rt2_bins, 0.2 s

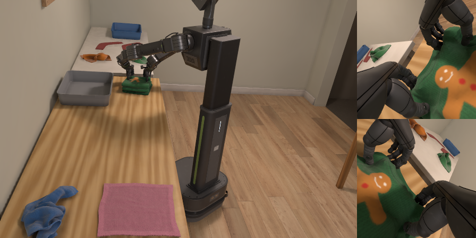R 529 64 49, 0 0 -100, 93 -38 0, 34, tips 13 15 104, 18 61 105, 3 63 105, -11 57 102, -24 59 92. L 612 148 48, 0 0 -100, -43 90 0, 32, tips 13 -15 105, 18 -58 105, 4 -60 105, -11 -54 102, -23 -56 92. Base. Camera -1306 1602 964, 61 -65 -46, -69 -72 10

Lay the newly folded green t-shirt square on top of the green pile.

0 128 128 128 128 128 128 154 128 128 128 128 128 128 128 127 128 128 127 128 128 126 128 128 128 129 128 128 128 161 128 128 128 128 128 128 128 128 128 128 128 128 128 128 128 128 128 128
